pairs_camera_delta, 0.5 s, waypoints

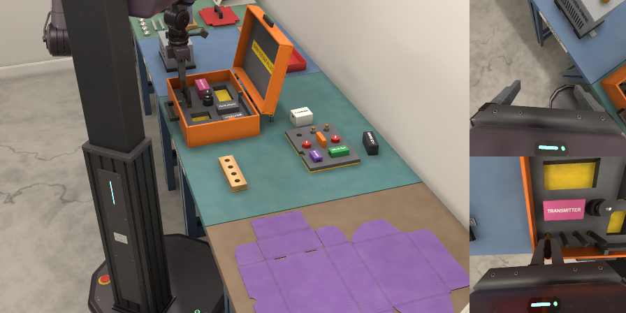R -182 -278 2044, 3 82 57, 31 53 -79, 12. L -449 -390 2091, 17 60 78, 91 21 -36, 110. Base. Camera 1817, -3 -82 -57

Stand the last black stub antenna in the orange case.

R: position x=+0 y=+11 z=+7 rotation rx=+0.1 ry=+0.0 rz=+0.0 grip=-11 | L: rotation rx=+0.0 ry=+0.0 rz=+0.1 | base forward=+0 left=+0 turn_left=+0.0
